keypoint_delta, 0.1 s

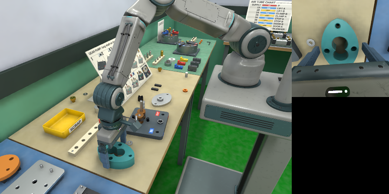R -107 515 481, 0 100 0, -36 0 -93, 110. Base. Camera 550, 0 52 85, 100 0 0

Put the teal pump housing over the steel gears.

R501502500 B500500500
